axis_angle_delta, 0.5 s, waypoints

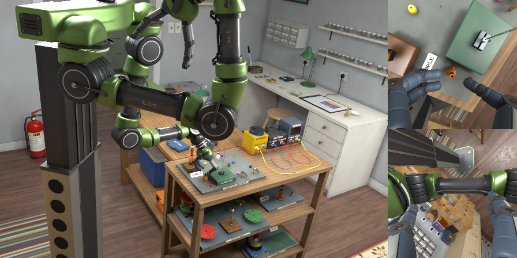R 308 -209 1679, -37 -2 -93, 93 0 -37, 126, tips 0 -75 145, 12 74 147, -12 74 147. L 367 428 933, 12 13 -98, 91 -42 5, 36, tips 0 27 130, 12 -26 131, -12 -26 131. Base. Camera 572 -1049 1884, -17 88 -44, 97 23 8

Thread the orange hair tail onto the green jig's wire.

right position: 0.0 0.0 0.0; thumb: 0.0 0.0 0.0
left position: 0.1 0.0 -5.6; gripper: 3.6; thumb: 0.0 0.0 0.0; index: 0.0 0.0 -0.1; middle: 0.0 0.0 -0.1
base: 0.0 0.0 0.0
